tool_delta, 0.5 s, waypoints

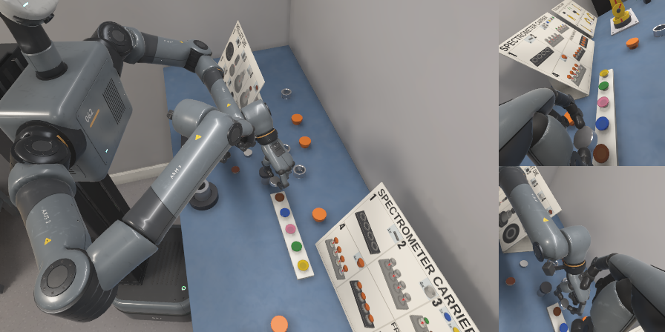R -70 644 565, 1 100 -1, 67 0 74, 25, tips 17 18 108, 27 75 109, 6 44 75, -13 40 67. L 36 858 620, -3 100 -8, -67 4 74, 14, tips 17 -25 108, 26 -66 109, 6 -45 63, -14 -43 56. Camera 1768, -4 78 62, 100 6 0

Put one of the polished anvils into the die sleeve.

R500500500500500500501t500501500i500500500m500500500r500500500 L602608510495510566486t503485494i499515493m500500500r500500500
